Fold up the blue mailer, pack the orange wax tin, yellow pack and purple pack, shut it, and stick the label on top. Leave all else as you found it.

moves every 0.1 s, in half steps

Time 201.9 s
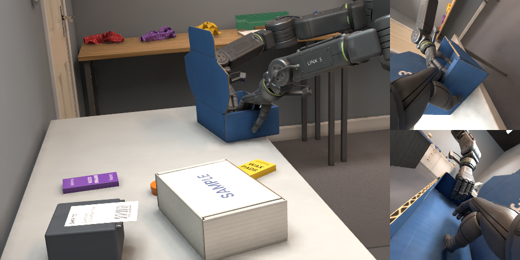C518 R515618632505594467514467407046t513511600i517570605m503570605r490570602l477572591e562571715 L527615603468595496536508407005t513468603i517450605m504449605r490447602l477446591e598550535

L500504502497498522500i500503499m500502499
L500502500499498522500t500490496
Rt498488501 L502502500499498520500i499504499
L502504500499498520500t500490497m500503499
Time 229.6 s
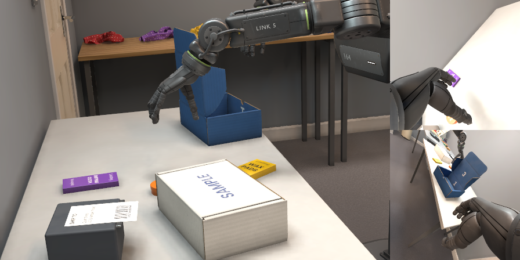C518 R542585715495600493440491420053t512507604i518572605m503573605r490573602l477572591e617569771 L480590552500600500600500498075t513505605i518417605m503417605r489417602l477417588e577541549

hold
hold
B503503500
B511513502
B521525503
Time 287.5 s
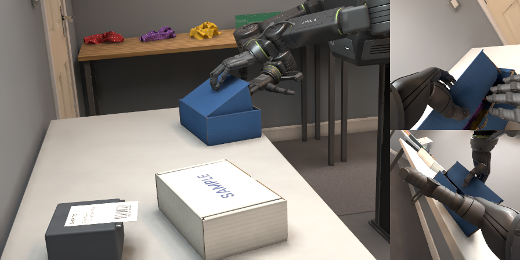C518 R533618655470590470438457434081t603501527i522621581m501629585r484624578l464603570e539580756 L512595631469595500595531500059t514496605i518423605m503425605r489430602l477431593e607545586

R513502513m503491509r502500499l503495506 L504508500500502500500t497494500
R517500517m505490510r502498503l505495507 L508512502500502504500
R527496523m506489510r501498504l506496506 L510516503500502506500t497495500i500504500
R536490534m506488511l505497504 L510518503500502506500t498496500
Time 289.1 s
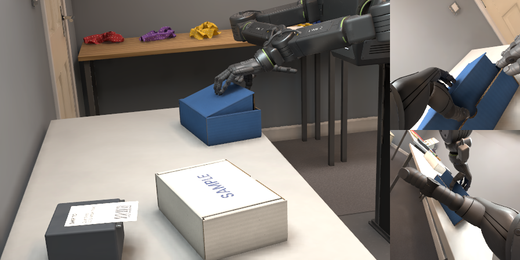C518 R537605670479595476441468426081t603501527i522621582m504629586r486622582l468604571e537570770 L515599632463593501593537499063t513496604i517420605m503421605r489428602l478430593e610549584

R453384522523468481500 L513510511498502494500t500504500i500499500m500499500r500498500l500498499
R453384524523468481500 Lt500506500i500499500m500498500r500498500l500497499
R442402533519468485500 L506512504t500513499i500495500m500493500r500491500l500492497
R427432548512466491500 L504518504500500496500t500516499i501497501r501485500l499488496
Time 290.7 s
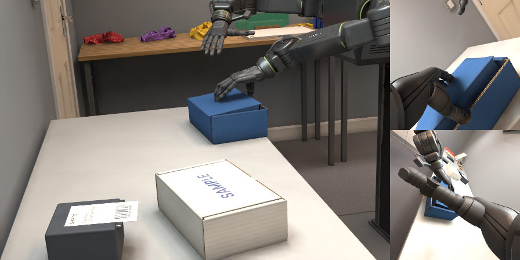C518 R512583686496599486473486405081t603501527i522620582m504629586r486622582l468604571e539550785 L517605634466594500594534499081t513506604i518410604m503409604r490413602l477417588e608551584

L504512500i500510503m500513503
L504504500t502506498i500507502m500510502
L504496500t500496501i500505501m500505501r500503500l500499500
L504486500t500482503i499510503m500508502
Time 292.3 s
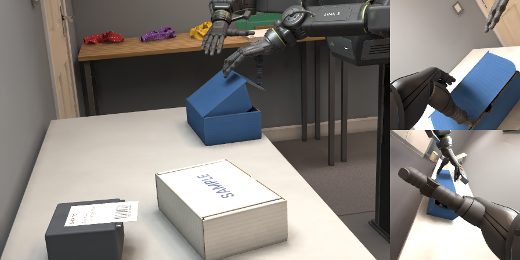C518 R512583686496599486473486405081t603501527i522620582m504629586r486622582l468604571e539550785 L523586625469595501595531499079t513507604i517416606m503415606r490414602l477416588e622548582

R538518492494516504500 L504488502t500494501i500502500m500505500r500506500l500504502
R579538482486530505500 L504478504500502500500i500508500m500510500
R613554474478540507500 L501476516500506496500t500494500i500508499r500506500l500504502
R626556470474542507500 L497482528498512494500m500504500r500506500l500504502
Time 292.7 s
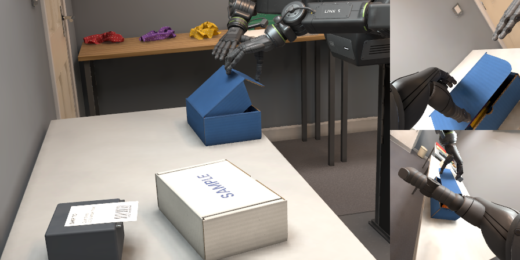C518 R524589683490598481459478412081t603501527i522620582m504629586r486622582l468604571e540551787 L523583626470595501595530497064t513501605i517424606m503424606r490420602l477420590e622547582

R626556468472544507500 L492488536499518490500t500497500i501499499m500502500l500504502
R620554468472544507500 L488494537499518490500t500496500i501501500
R606546471474540507500 L491500528500514492500t500495500i500503500
R591536477476534507500 L495506516t501482500i500511500m500505499
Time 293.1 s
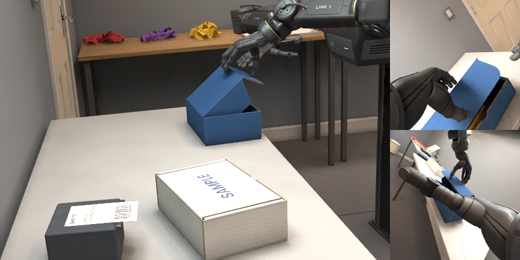C518 R542598677481593470440465428081t603501527i522621582m504629586r485622582l468604571e538565780 L521583631475597503596525488059t513497605i518426605m503425606r490424602l477423591e617544583

R581530478480528505500e488518415 L500510506t500498500i500501500m500501500
R566534471484524503500e480422391 L500510502i500498500
R542540460488520503500e483360367 Lt499508499m500498500
R511546448494514502500e497374372 Lt500506499
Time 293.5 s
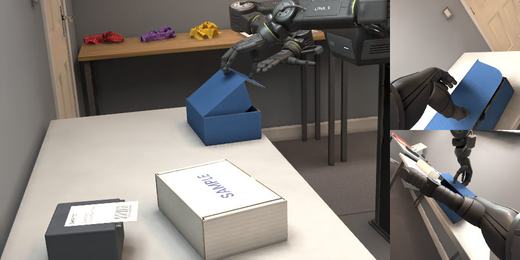C518 R552604671474590464432457441081t603501527i522621581m504629586r485622582l468604571e535560763 L521584631476597504596525488057t512496605i518426605m503426605r490424602l477423591e616544583

R487548441498508502500e505432400
R471544436e508484430
R463538438e507512450 Lt500499500
R461530444e506520464 L502498504
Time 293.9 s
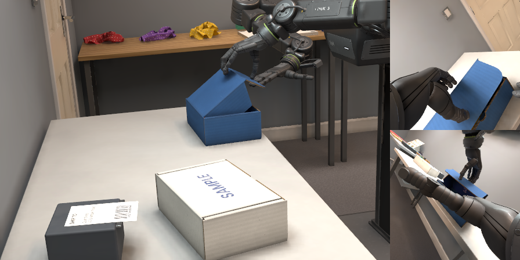C518 R548612661473590465431456442081t603501527i522621581m504629586r485622582l468604571e536553749 L521584631476597504596525488059t513498604i518426605m503425605r490424602l477423591e616544584

R458520454e503518480
R456512462e503512486
R454506466e503504488 Lt500498501
R461506472498500500500
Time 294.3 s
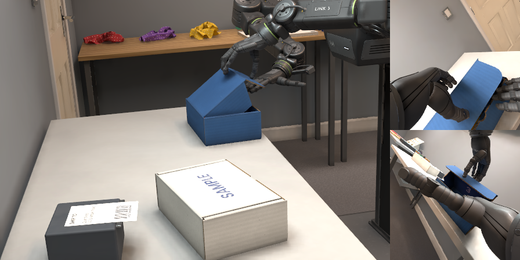C518 R540614654473590465431457442081t603501527i522621581m504629586r485622582l468604571e537555745 L521584631476597504596525488059t513497604i518426605m503425605r490424602l477423591e616544583

R475512483 Lt500499500
R488516493 Lt500499500
R496518500
R500518502 Lt500499500
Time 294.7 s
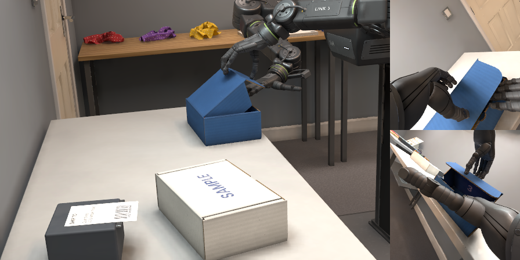C518 R538617652473589464431456442081t603501527i522621581m504629586r485622582l468604570e537557745 L521584631476597504596525488058t513497604i518426605m503425605r490424602l477423591e616544583

R500520502l499499501
R500518502r499499500l498497503
Rm500498502l497494506
Rr499496503l496490510
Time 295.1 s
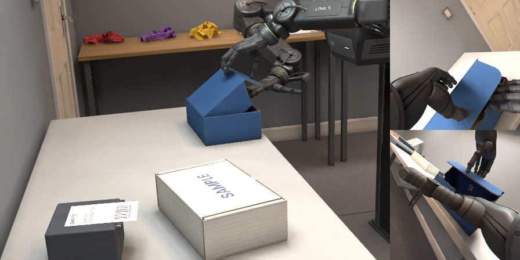C518 R538618652471589464432455443081t603501527i522621581m504631583r485623579l467606567e537559744 L521584631476597504596525488058t513496604i518426605m503425605r490424602l477423591e616544583

Rm500496504r499494507l495490511
Rm500494506r500493509l495490510
Rm500493507r500495507l495489511
Rm501492508r502495506l497488512
Rm502493508r503494507l499488511
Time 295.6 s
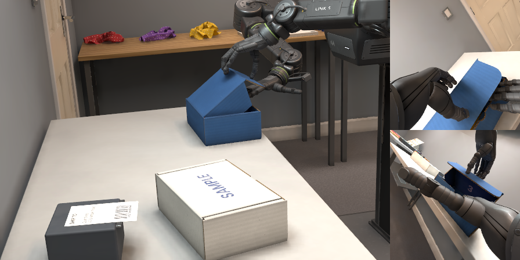C518 R537618652470588464433454442081t603501527i522621581m503628586r484622582l465604570e537558744 L521584631476597504596525488058t513496604i518426605m503425605r490424602l477423591e616544583

Rr504493507l500489511 L498500502
Rm503495507l501491509 Lt500501500
R502514502m503495505r503496504l502491509 L496500502
Rm503496504r502496503l502493508 L498500502
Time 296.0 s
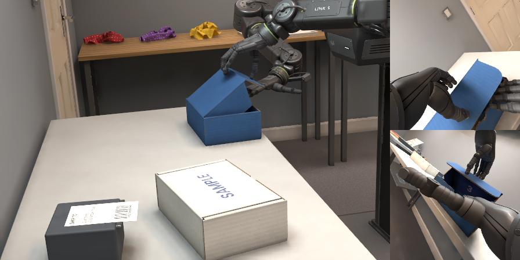C518 R537618652470588464433453443081t603501527i522621581m505628587r487621583l467604571e537558744 L521584631476597504596525488059t513497604i518426605m503425605r490424602l477423591e616544584

Rm502496504r501497503l500493507 Lt500499500
Rm500497503r499497502l498494506
Rm499497503r498498502l495498502
Rm497497503r497498502l492501496 Lt500498500
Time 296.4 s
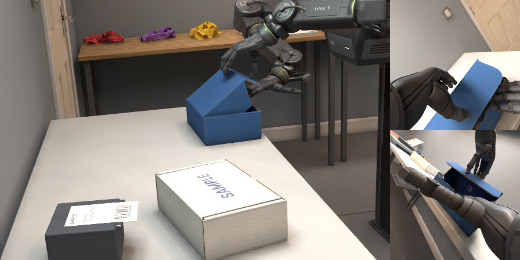C518 R537618652470588464432453443081t603501527i522621581m504629585r485622581l467605569e537559744 L521584631476597504596525488059t513497604i518426605m503425605r490424602l477423591e616544584

Rm497497503r497499502l491502495 L494500500
Rr498496505l492501495 L486500497500500502500
Rm499494506r500495507l495502495 L482502497500500506500
Rm501492508r502494508l502502497 L480504497500500508500
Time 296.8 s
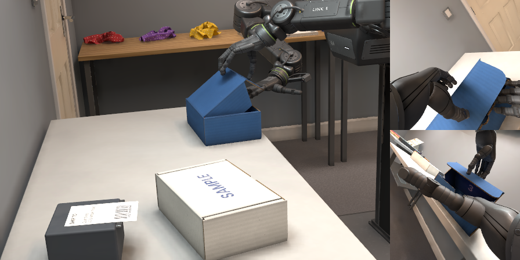C518 R538618652471588464432454443081t603501527i522621581m502630583r484624579l459607564e537559744 L519585631474597504596526488059t513497604i518426605m503425605r490424602l477423591e615544584

Rm502491510r504491510l508502498 L480506497
Rm503493509r504490511l509499504 L480506497
Rm503494507r503493508l505498505 L480508497500500498500t499497501
Rm503492508r502493507 L480508497t499496501
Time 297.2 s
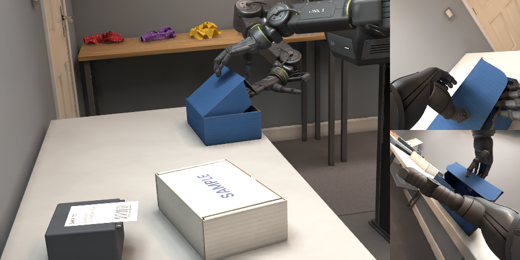C518 R537618652471588463432454443081t603501527i522621581m505630584r487623581l467607567e537559744 L515586630473596504595527488061t513499604i518426605m503425605r490424602l477423591e613544584

Rm501493508r500495506l499497504 L480510497498500496500t499495501
Rm499499501r499496504l498496505 L482514497498500494500t499494500
Rm496503495r497496504l497496505 L486518497499500490500t499493500
Rm495505492r496498501l497495505 L492520500499502488500
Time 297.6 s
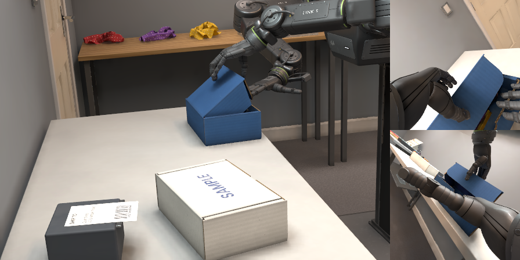C518 R537618652471588463432454443081t603501527i522621581m505631584r485623581l466606568e537559744 L513588629477597503596524488060t513498605i518426605m503425605r490424602l477423591e609543585

Rm495505492r497497502l497496505 L498522502t498493500
Rm496505492r498495504l498496504 L504524502500500500500t498493500e500500500
Rm499505492r501494507l500494507 L506524502500500508500
Rm502500499r503493508l501495507 L510524503501500514500t498493500
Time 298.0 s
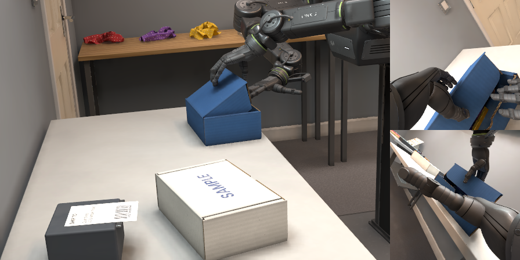C518 R538618652471589464432454442081t603501527i522621581m500635577r483622580l465606568e537559744 L514592629478597503597522487058t513496604i518426605m503425605r490424602l477423591e609542586

Rm505497505r504496507l502497504 L510524503501500514500
Rm504493509r505495506l502499502 L510524503501500512500t498494500
Rm502494507r505495506l501500500 L508516502502500508500t498494500
Rr504492509l500501498 L504508502
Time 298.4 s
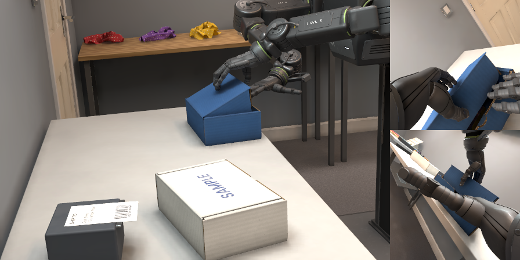C518 R537618652471589464432454443081t603501527i522621581m504631583r487623580l467607567e537559744 L515595630472596504595528488058t513496604i518426605m503425605r490424602l477423591e611546584

Rm499497504r502491510l498501499
Rm499495506r500490511l497501498
Rm499495507r498488512l496500498
Rr497489511l497498502
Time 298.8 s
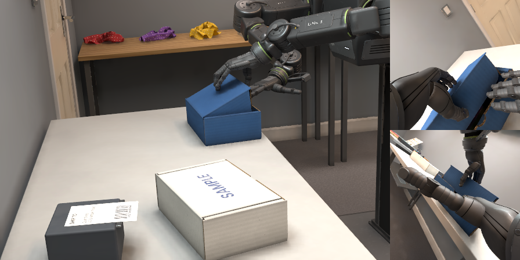C518 R537618652471588463432454443081t603501527i522621581m503630584r486623580l464607565e537559744 L515595630472596504595529488057t512495604i518425605m503425605r490424602l477423591e611546584

R506508504m499494507r496490510l502496505
R510506507m500492509r496490510l504496506
R515502511m500491510r497490510l507495508 L500502502t498496501
R517500513m501492508r499490509l507496507 L502504502
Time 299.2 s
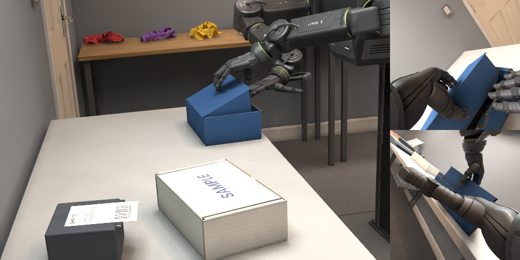C518 R538617652471588463432454443081t603501527i522621581m503629586r483621582l467605569e537559745 L515595630472596504595529488058t512496605i518425605m503425605r490424602l477423591e611546584

R525498517m501496504r501492508l506495507e500492500 L504508502498500498500
R535496522m501503496r503493506l503493508 L504508502t499495500
R544488540m501505493r505495505l497498502 L504508502498500496500t500494500i500503500m500502500r500505500l500504501
R547478564m500505493r507494505l496502497 L506508502t500489500i500508500m500503500r500507500l500506501
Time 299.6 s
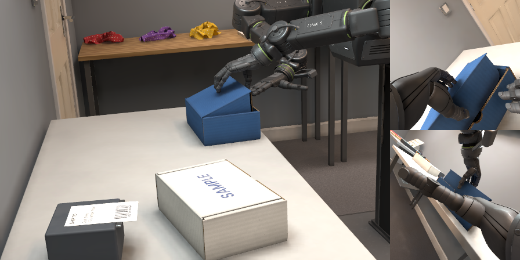C518 R543617655472589464432455442081t603501527i522621581m504629586r485616587l471599577e537557745 L515597630473596504595527488059t512496605i517424605m503425605r490425602l477424591e611547584

R536472570r502504497l497504495e494478542 L506506502500500496500t500494500i500506500m500503500
R523480551m499502498r499506495l499504495e494482534
Rm499501499r497505495l499504495
R504496508m499500500l499504495
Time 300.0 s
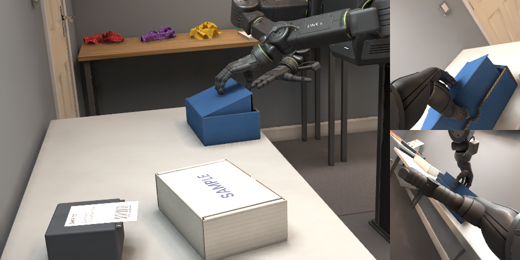C518 R547613664473589464431456443081t603501527i522621581m504631583r486621583l468602573e536555751 L516597630474597504596526488059t513497605i517425605m503425605r490431602l477429592e611546584

Rm500498502
Rr499501499 Lt498493500
R500494502502498498500m500498501 L502502502498500498500t499495500i500503500m500502500
R486462507512492495500 L504502502498500494500t500498500i500501500m500501500
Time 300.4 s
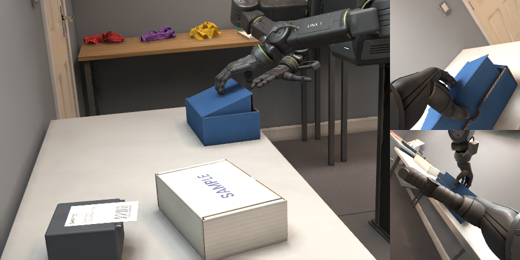C518 R547613664474590465431457442081t603501527i522621581m504629585r485622582l468604571e536554751 L516598630474597504596526488059t513497605i517425605m503425605r490431602l477429592e611547584

R469426510522484491500e506402544 L508504504499502490500t500501500i500499500m500499500r500499500
R459396516529478487500e517366557 L510504505497502486500t500501500i500499500m500499500r500498500l500498500
R455384516533476486500 L512504505497502484500t499502500i500499500m500498500r500497500l501500500
R455384518533474484500 L514504505497502484500t500503500i500498500m500498500r500497500l501499500
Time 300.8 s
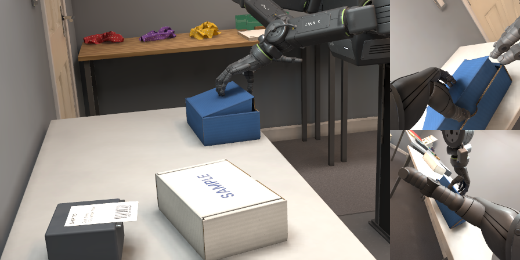C518 R541598667483596478436473428081t603501527i522621581m504629585r485622582l468604571e538536759 L518598630482598502597518487064t513499605i517422605m503422605r490429602l477428592e610545585

R453390524529474485500 L512504505499502484500t500506500i500493500m500494500r500493500l500493498
R442416541519470489500 L510502505t500507500i500491500m500492500r500488500l499487496
R427446562510466493500 Lt499505500i500492500m500492500
R414470578504464496500m500500501 L502500504498500498500i500497500m501494500r500492500l499493497
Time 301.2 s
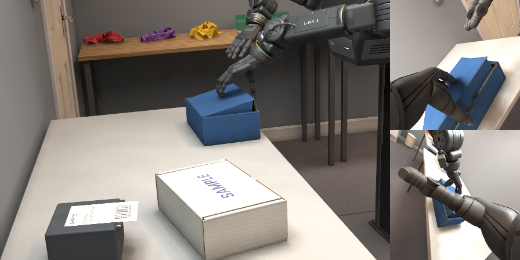C518 R531585674492599487449485415081t603501527i522621581m504629585r485622582l468604571e544521769 L519599630487599502598513486081t513506605i517412605m503413605r490418602l477417588e609544585

R414482582502464498500 Li500501501m500499501r500496500
R439488559500474500500e507512556 Lm500502500
Li500502501
Lt500501500
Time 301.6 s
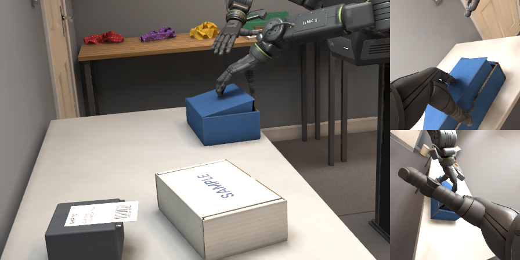C518 R521583683495599486461485409081t603501527i522621581m504629586r485622582l468604571e546522781 L519599631488599502598512486079t513506605i517414605m503414605r490415602l476415587e609544585

Li501501500
Li501502500
hold
Li500502500
hold
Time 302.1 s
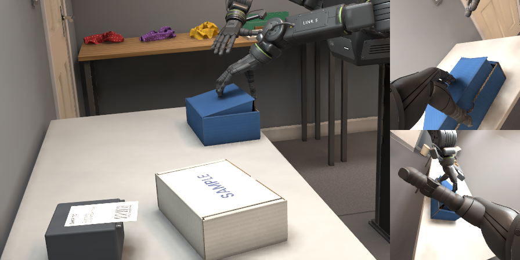C518 R521583683495599487461486409081t603501527i522621581m504629586r485622582l468604571e546522781 L519599630488599502598513486080t513507604i518415605m503414605r490415602l476415587e609544585

L504500500
hold
Li500502501
hold
hold
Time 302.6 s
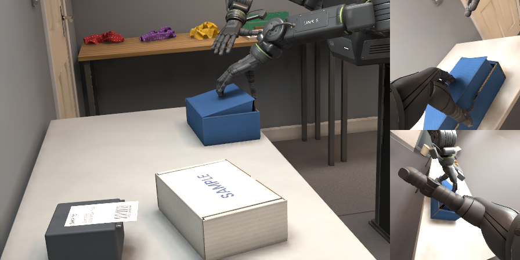C518 R521583683495599487461486409081t603501527i522621581m504629586r485622582l468604571e546522781 L519599630487599502598513486080t513507604i518414605m503414605r490415602l476415587e609544585

L504506504500500502500m500501501
L506512506502500504500i499502501
L508518506502500506500m500501500
L508518506502500506500
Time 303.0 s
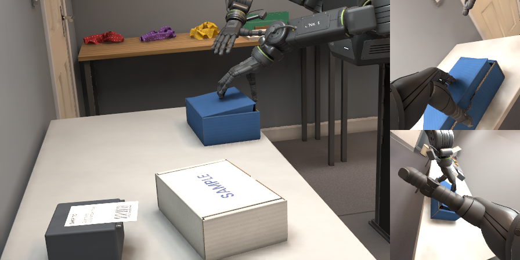C518 R521583683495599487461486409081t603501527i522621581m504629586r485622582l468604571e546522781 L520601631485599502598515486080t513507604i517415606m503414605r490415602l476415587e610545585

L506518504500500506500
L506520504
L504520502i501502500
L504520502
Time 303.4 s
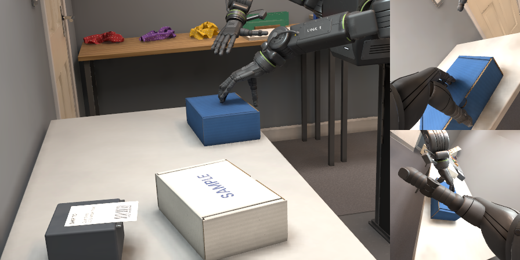C518 R521583683495599487461486409081t603501527i522621581m504629586r485622582l468604571e546522781 L520604631483598502598517486079t513507604i517416606m503414605r490415602l476415587e611547584

Li501501500m501502501
Lm501502501
R500500502
Lm501503501
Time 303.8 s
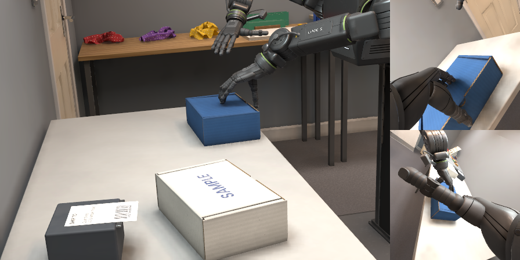C518 R521583683494599487462486409081t603501527i522621581m504629586r485622582l468604571e546522781 L520605631482598502597518486080t513507604i518416605m503413605r490415602l476415587e611548584

Li501500500
Lm501504501
hold
Li499500500m501504502
Li499500500
hold
L500502502m501505501
L500492502m501505501
L500484502
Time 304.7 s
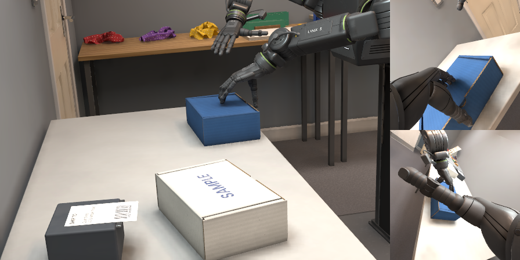C518 R521583683495599487461486409081t603501527i522621581m504629586r485622582l468604571e546523781 L520604631482598502597518486080t513507604i517415605m503414605r490415602l476415587e611548584

L502474504
L506454498m500501500
L515428489m499497499
L522410469
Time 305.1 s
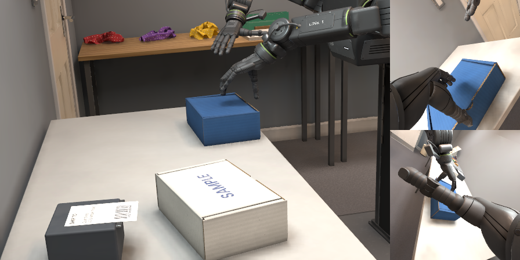C518 R521583683495599487461486409081t603501527i522621581m504629586r485622582l468604571e546522781 L521596630483599502598517486078t513507604i517415605m504417606r490415602l476415587e613546584

L527404447
L527422445
L518452463
hold
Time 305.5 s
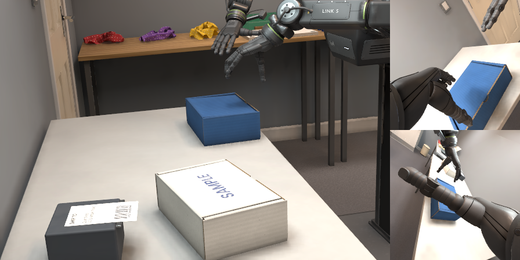C518 R521583683494599487461486409081t603501527i522621581m504629586r485622582l468604571e546522781 L525585622483598502598517486079t513507604i517415605m503415605r490415602l476415587e621547582

L502494498500500500500
hold
hold
L451502479501490524500t500497500i500503500m500503500r500503500l500502501
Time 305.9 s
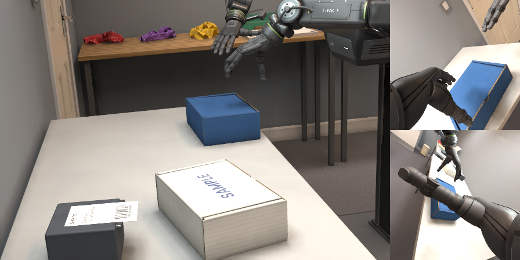C518 R521583683495599487461486409081t603501527i522621581m504629586r485622582l468604571e546522781 L525584622482598503597518486079t513507604i517415605m503415605r490415602l476415587e622547582

L402504459504482548500t500491500i500508500m500508500r500509500l500506503
L361510441504474568500t500488500i500512500m500512500r500512500l501509504
L357510443504476572500t500489500i500511500m500512500r500512500l501509503
L398510463503484554500t500489500i500511500m500512500r500512500l500511502
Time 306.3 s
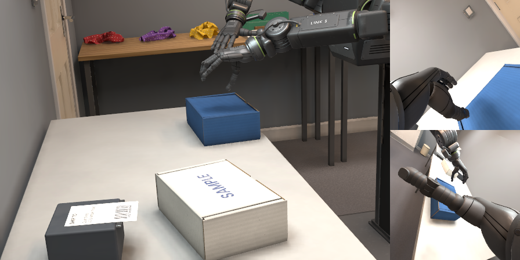C518 R521583683494599487461486409081t603501527i522621581m504629586r485622582l468604571e546522781 L502585612450587500587550500054t513495605i517428606m503428605r490428602l477425591e615549583

Lt500497500i500503500m500505500r500505500l500507501
Lt500488499i500505500m500502500r500505500l500506500
Lt500499500i500502500m500502500r500502500l500501500
Lt500496500i500505500m500505500r500504500l500504500
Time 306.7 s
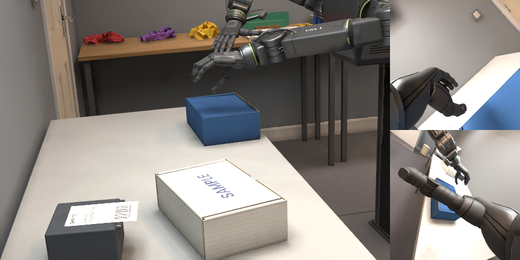C518 R521583683494599487462486409081t603501527i522621581m504629586r485622582l468604571e546522781 L498586611443582499582557502041t513487604i517433606m503432605r490434602l477432592e611552584

Lt500498500
Lt501483497i500508499m500503499
Lt500498500i500501500m500501500
B501502500
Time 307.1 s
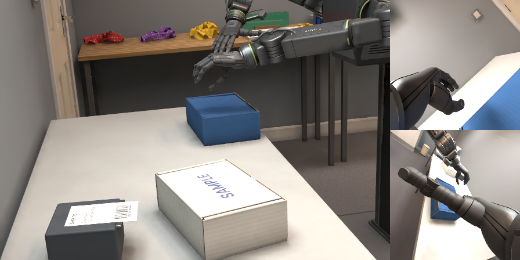C518 R521583683495599487461486409081t603501527i522621581m504629586r485622582l468604571e546522781 L498586611443582499582557502029t513479604i517439605m503436605r490436602l477434592e611552584

B502507500
B505514501
B508521501
L500500496500500500500 B511529501
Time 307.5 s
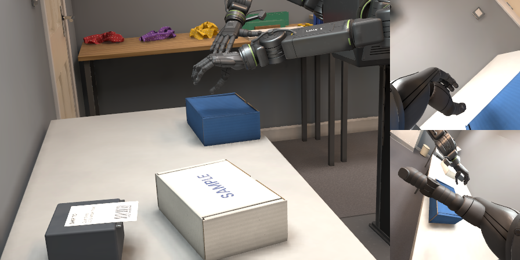C518 R520583676495599487462486409081t603501527i522621581m504629586r485622582l468604571e545522776 L497586604443582499582557502035t513484605i517437606m503436605r490436602l477434592e611552578

B512536501
B515543502
B517548502
B519553502
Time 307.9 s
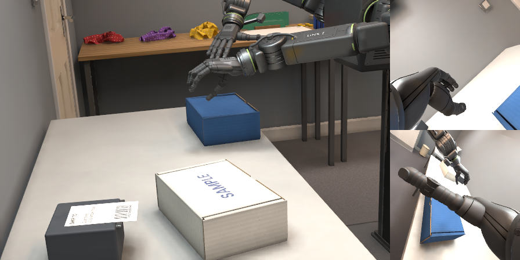C518 R517583660495599487462486409081t603501527i522621581m504629586r485622582l468604571e542522757 L495585588443582499582557502035t513484605i517437606m503436605r490436602l477434592e608552561

B520558502
L502500500 B522563503
B523566503
B524568503
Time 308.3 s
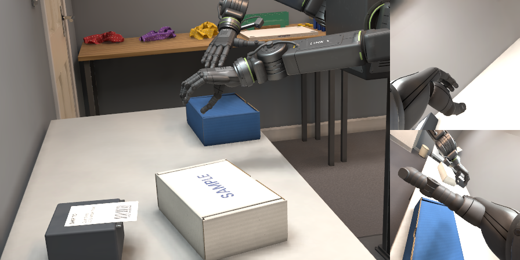C518 R512583628495599487463486408081t603501527i522621581m504629586r485622582l468604571e537522730 L490586556443582498582557503035t513484605i517437606m503436605r490436602l477434592e605552534

B525570503
B526571503
B525571503
B525570503
